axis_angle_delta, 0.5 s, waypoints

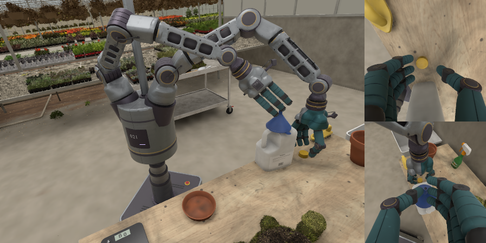R 100 787 342, -19 67 -71, 95 32 5, 11, tips 0 -20 230, 37 17 233, 0 19 234, -37 17 233. L 19 956 69, 1 0 -100, 91 42 1, 70, tips 0 51 232, 37 -48 234, 0 -48 234, -37 -48 234. Camera 1056 691 784, -81 -34 -49, -33 94 -10

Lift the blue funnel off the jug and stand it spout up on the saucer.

right position: 0.0 0.0 3.2; rotation: 0.67 -0.18 -0.72 0.9; gripper: 0.0; thumb: 0.0 0.6 -0.3; index: 0.0 -0.2 -0.1; middle: 0.0 -0.6 -0.1; ring: 0.0 -0.2 -0.1
left position: 0.0 0.0 0.0; gripper: 7.1; thumb: 0.0 0.0 0.0; index: 0.0 0.0 0.0; middle: 0.0 0.0 0.0; ring: 0.0 0.0 0.0
